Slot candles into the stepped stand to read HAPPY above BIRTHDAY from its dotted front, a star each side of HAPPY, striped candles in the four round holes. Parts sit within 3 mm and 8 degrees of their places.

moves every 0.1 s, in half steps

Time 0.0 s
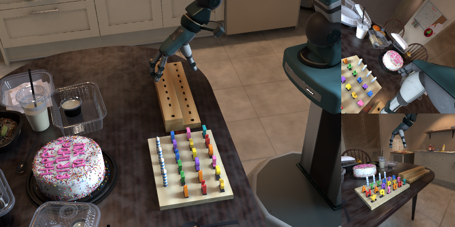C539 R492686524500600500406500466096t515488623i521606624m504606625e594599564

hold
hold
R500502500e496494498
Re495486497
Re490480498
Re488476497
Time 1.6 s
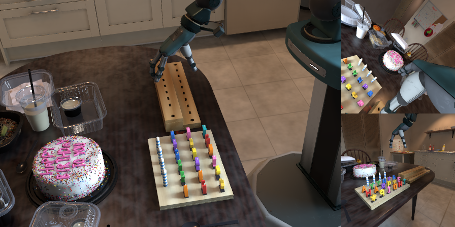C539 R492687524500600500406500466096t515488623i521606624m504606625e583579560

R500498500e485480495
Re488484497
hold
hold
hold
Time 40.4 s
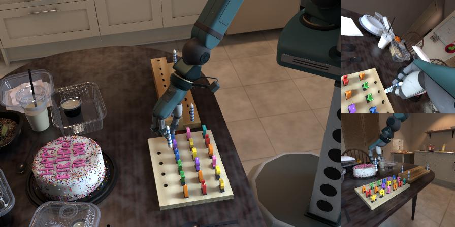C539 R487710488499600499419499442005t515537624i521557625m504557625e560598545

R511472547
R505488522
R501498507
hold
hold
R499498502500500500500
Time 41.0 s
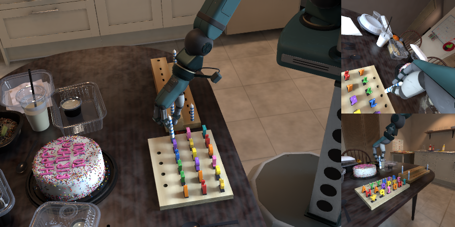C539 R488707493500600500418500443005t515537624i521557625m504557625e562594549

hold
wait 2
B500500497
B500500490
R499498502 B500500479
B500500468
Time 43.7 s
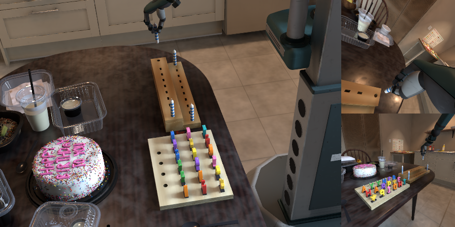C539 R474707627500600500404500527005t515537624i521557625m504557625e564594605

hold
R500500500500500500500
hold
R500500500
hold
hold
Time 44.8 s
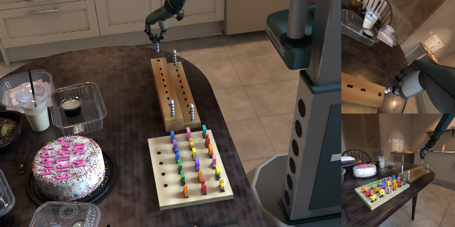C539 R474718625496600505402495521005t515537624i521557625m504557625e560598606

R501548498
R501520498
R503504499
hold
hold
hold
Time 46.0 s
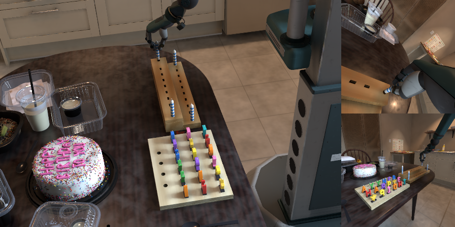C539 R474725625496600505402495521005t515537624i521557625m504557625e556604607

R502524501
R500520500
R500514500
hold
hold
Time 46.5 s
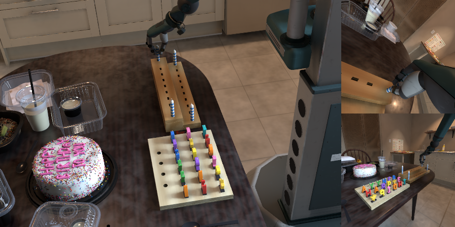C539 R474730626496600505402495521005t515537624i521557625m504557625e554607607

hold
hold
hold
R501502498
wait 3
Rt500501500i500499500
Rt500499500i500499500m500499500
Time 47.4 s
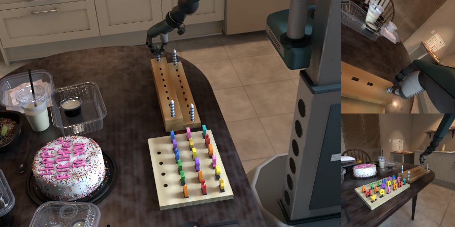C539 R474730625496600505402495521005t515537624i521557626m504557625e554607607

Rt500498500i500502500m500502500
Rt500496500i500505500m500505500
Rt500491500i500510500m500510500
Rm500508500
Ri500505500
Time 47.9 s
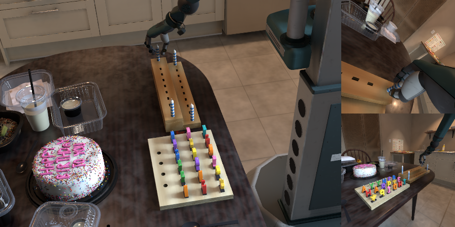C539 R474730625496600505402495521020t515530624i521565626m504565625e554607607

Rm500501500
hold
hold
R500486500
R500460500
R500440500
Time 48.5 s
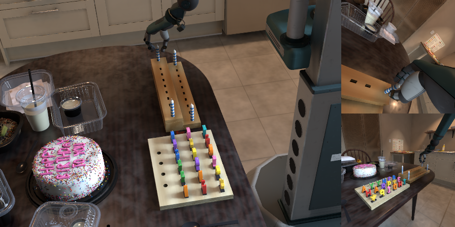C539 R474725625496600505402495521024t515527624i521566626m504566625e555604607

R502434501
R500448500
R500472500
hold
hold
hold
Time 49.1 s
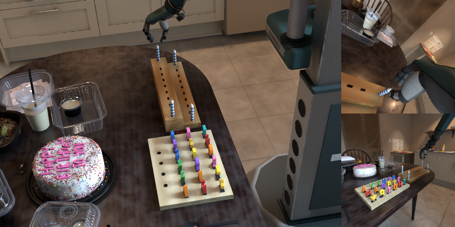C539 R474716625496600505402495521024t515527624i521566626m504566625e560598606

Rt500499500i500502500m500499500
Rt500491502i499512502m500493496
Rt500477502i497526502m501481478
Rt500470500i495533499m502479461
Rt500469497i495528496m503485460
Rm502496471
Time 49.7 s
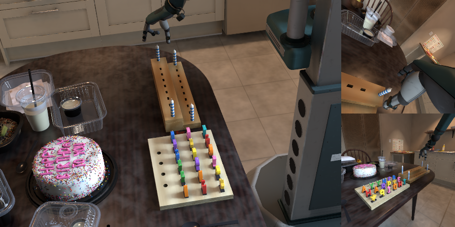C539 R474716625496600505402495521052t515504626i518596627m506545596e560598606

Rm500500487
Rm500500494
hold
R502504486500498500500t500515501i500489502
R503508460500494500500m500500499
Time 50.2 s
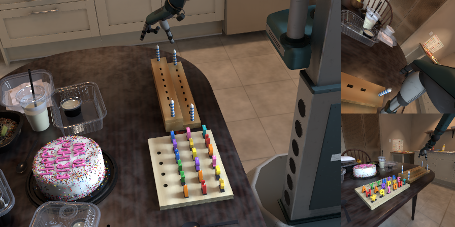C539 R474716625496600505402495520071t515489623i515606624m506544575e560598605

R507510428498488499500t500514501i500488501
R510506403498484499500t500510500i500489500
R511500388496482498500t500512500i500489500
R510500383497482496500t500512500i500489500
R510500383497480496500t500510500i500489500
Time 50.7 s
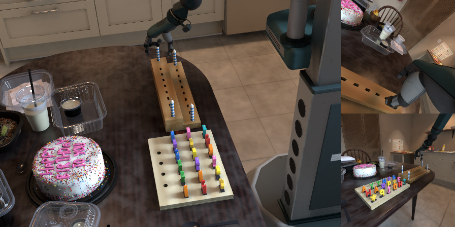C539 R476718601497600503400497507036t515512625i515584626m506544574e560596596

R511500382497480496500t500509500i500489500
R510498379497480496500t500509500i500488500
R510500379497480496500t500509500i500487500
R511500388497482496500t500510500i500494500
R509500405497486496500t500504500i500494500
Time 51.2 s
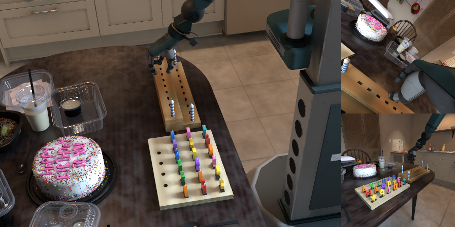C539 R479718572499600501401499489015t515525625i515567626m506544574e561595583

R507500433498490499500t500504500
R505500467t500502499i500495499m500500499
Rt500501499i500498499m499500500
Rt500501500m499500500
Rm500500501
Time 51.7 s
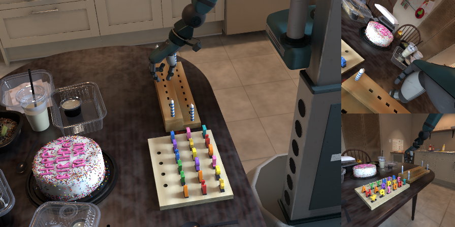C539 R480718563500600500401500484009t515529624i516563625m506544574e561596580

hold
B499500500
B492500500
B478500500
B463500500
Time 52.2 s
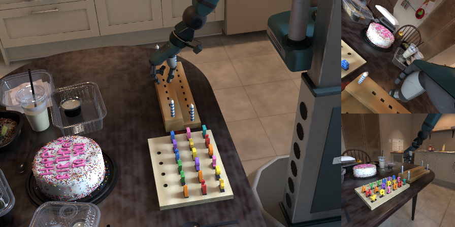C539 R481718558500600500401500484009t515529625i516563625m506544575e562596576

B450500500
B443500500
R500500500 B440500500
B443500500
B450500500
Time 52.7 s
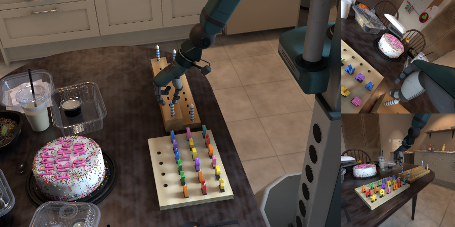C539 R486718528500600500401500484009t515530625i516563625m506544575e566596548

B462500500
B476500500
hold
hold
hold
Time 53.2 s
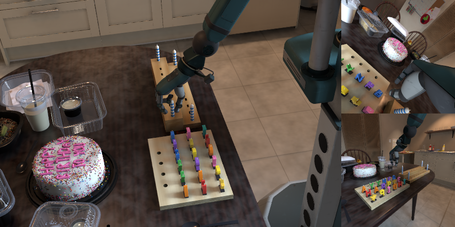C539 R487718521500600500401500484009t515530625i516563625m506544575e568596537

hold
hold
hold
hold
R500526500
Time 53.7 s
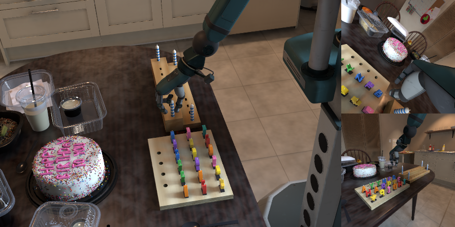C539 R487718521500600500401500484009t515530625i516563625m506544575e568596537

R499554502
R496582503
R498594504
R502590501
R500570500
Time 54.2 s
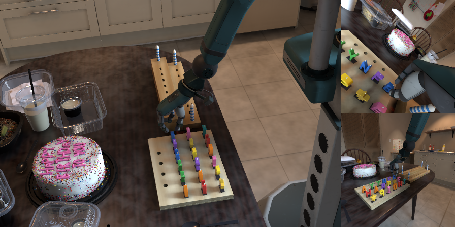C539 R487739521500600500401500484009t515530625i516563625m506544575e558608536

R500540500
R502516501
R502504501
hold
hold
hold
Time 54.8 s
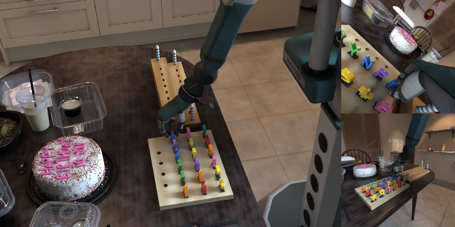C539 R486743521500600500401500484009t515530625i516563625m506544575e555613536

R502500501t500506500i500497501
R504500502
Rt500506499i500496500
Rt500506500i501493500
Rt500505500
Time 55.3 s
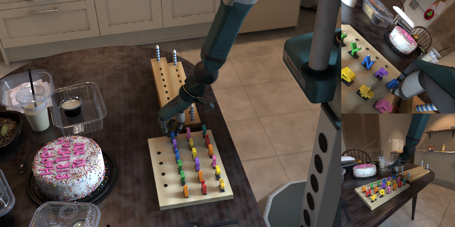C539 R487743521500600500401500485001t515536624i516559626m506544575e555612536

R500496500t500501500i500497500
R500486500t500501499i500498499m500500499
R500472500m500500498
R502452501m500500497
R504436500
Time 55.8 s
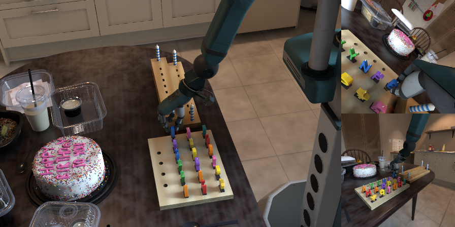C539 R487736521500600500401500485000t515536625i516558626m506544572e558608536

R519426502501500498500
R539426505
R562440509501500498500
R577456510
R573472510500500496500
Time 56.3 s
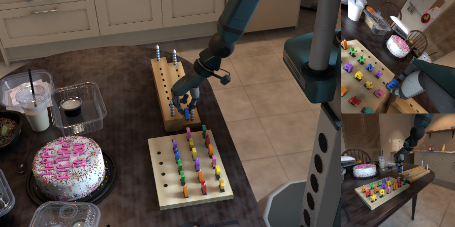C539 R501720523500600500401500484000t515536625i516558626m506544572e571593538

R557480507
R531490504
hold
R502500501
hold
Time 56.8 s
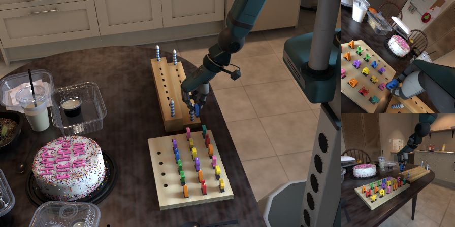C539 R506719524502600500401502484000t515536625i516558626m506544572e576589539

B501500500
B509500500
B524500500
B540500500
B551500500
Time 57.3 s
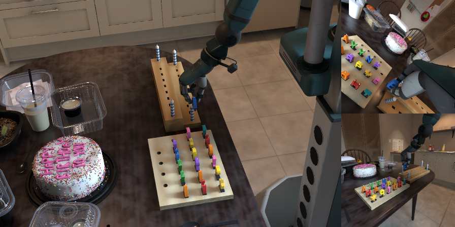C539 R504719536502600500401502484000t515536625i516558626m506544572e574589547

B554500500
B551500501
B541500501
B526500500
hold
